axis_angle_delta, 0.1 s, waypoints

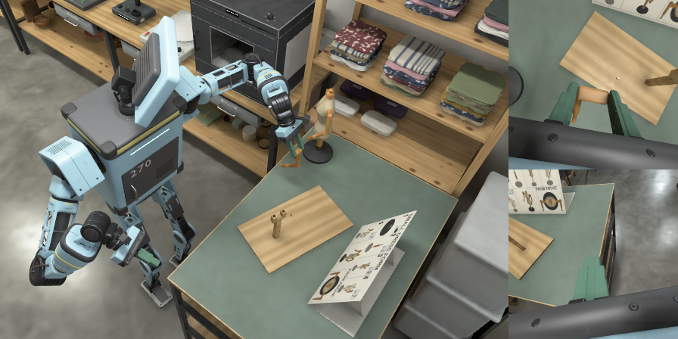R 425 -260 304, 74 34 -58, 41 -91 0, 0. L 437 436 267, 50 0 -87, 7 -100 4, 41. Base. Camera 1035 -536 1534, -40 48 -78, 74 67 3

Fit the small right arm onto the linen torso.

right position: 0.0 0.0 0.0; rotation: 0.65 -0.63 0.43 0.5; gripper: 0.0
left position: -3.5 3.7 2.1; rotation: 0.04 0.04 1.00 4.5; gripper: 3.1
base: 0.0 0.0 0.0
